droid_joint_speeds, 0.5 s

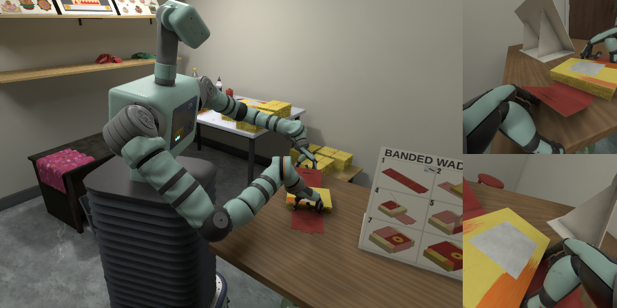R joints 52 17 -49 92 43 -92 94, 528 38 12, -1 21 -98, 100 4 0, 47, tips 12 -1 104, 13 80 104, 5 37 62. L joints 27 60 -24 90 115 -57 11, 504 280 16, -19 -54 -82, -94 33 0, 48, tips 12 2 104, 13 -81 105, 5 -37 62. Torso joints 207. Base. Camera 493 -823 602, -24 87 -42, 96 27 1

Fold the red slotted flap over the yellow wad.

[0.00, 0.00, 0.00, 0.00, 0.00, 0.00, 0.00, 0.60, -0.001, 0.004, 0.001, 0.000, 0.000, 0.002, 0.000, 0.000, 0.000, 0.05, -0.05, -0.09, 0.29, -0.49, 0.21, 0.13, 0.40, 0.000, 0.000, 0.000, 0.000, 0.000, 0.000, 0.000, 0.000, 0.000, 0.000, 0.000, 0.000, 0.000]
